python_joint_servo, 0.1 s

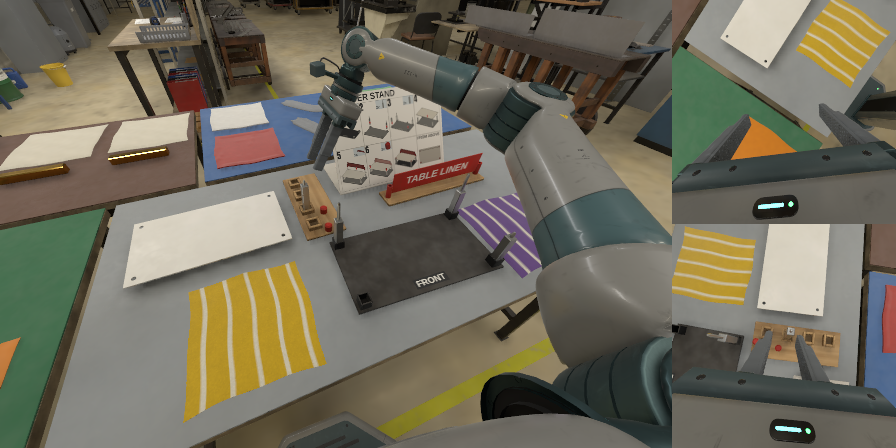R joints 93 36 -82 77 -69 84 -51, 703 -159 191, -3 44 -90, 100 5 -1, 44. L joints 83 92 -53 128 -69 93 -4, 408 434 255, 24 -24 -94, -70 -71 0, 128. Torso joints 648. Base. Camera 132 -24 554, 66 -22 -72, -31 -95 0
right.servo_j([1.619, 0.631, -1.424, 1.339, -1.207, 1.468, -0.896])
right.gripper.move(0.044)
left.servo_j([1.444, 1.599, -0.930, 2.231, -1.210, 1.617, -0.071])
left.gripper.move(0.128)
torso.move(0.648)
base.move(0.000, 0.000, 0.000)

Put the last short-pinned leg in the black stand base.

right.servo_j([1.622, 0.595, -1.435, 1.290, -1.205, 1.448, -0.916])
left.servo_j([1.442, 1.602, -0.932, 2.235, -1.211, 1.612, -0.072])
torso.move(0.649)
